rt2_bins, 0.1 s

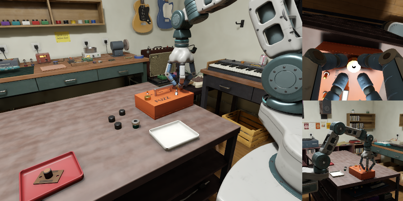R 587 -118 974, 0 0 -100, -82 58 0, 31, tips 0 -25 157, 25 0 157, 0 25 158, -24 0 157. Base. Camera 29 404 1222, 77 -50 -41, -55 -83 -3

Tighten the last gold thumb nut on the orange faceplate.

0 128 128 128 128 128 128 205 128 128 128 128 128 128 128 128 128 128 128 128 128 128 128
